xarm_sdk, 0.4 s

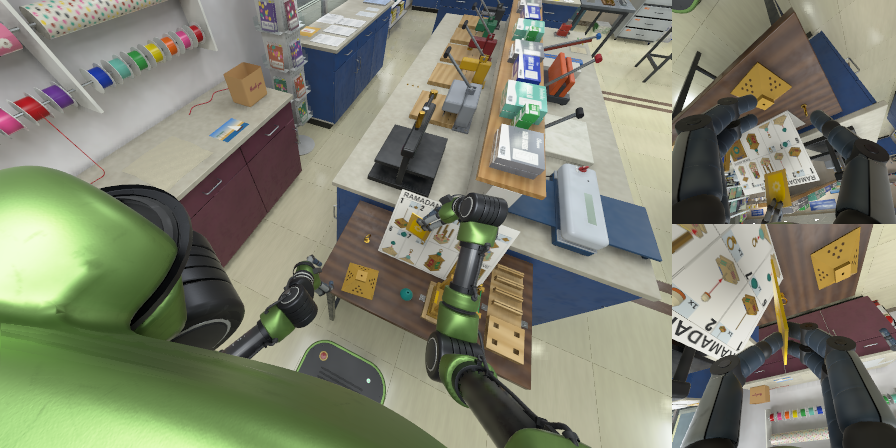R 605 -49 304, 3 48 -88, -97 23 9, 0, tips 0 -7 144, 12 6 146, -12 6 147. L 334 191 198, 48 -15 -86, 63 75 22, 57, tips 0 37 145, 12 -36 146, -12 -36 146. Base. Camera 95 30 934, 50 24 -83, 43 -90 0
right.set_servo_cartesian([605.3, -49.1, 304.2, 174.1, 27.9, -106.1])
right.set_gripper_position(0)
right.move_thumb(0.0, -7.5, 144.1)
right.move_index(11.5, 6.4, 145.6)
right.move_middle(-11.5, 5.9, 146.6)
left.set_servo_cartesian([334.2, 191.1, 198.4, 165.5, 26.9, 133.3])
left.set_gripper_position(382)
left.move_thumb(0.0, 37.4, 144.9)
left.move_index(11.5, -36.4, 146.5)
left.move_middle(-11.5, -36.3, 146.4)
base.move(0.0, 0.0, 0.0)

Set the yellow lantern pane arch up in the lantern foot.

right.set_servo_cartesian([569.0, -93.8, 301.5, 174.1, 27.9, -126.0])
right.move_thumb(0.0, 16.2, 130.4)
right.move_index(11.5, -12.5, 135.6)
right.move_middle(-11.5, -15.3, 135.0)
left.set_servo_cartesian([376.2, 146.5, 176.0, 171.5, 16.4, 120.0])
left.set_gripper_position(385)
left.move_thumb(0.0, 36.8, 145.0)
left.move_index(11.5, -36.0, 146.5)
left.move_middle(-11.5, -36.3, 146.5)
base.move(0.1, 0.0, 0.0)
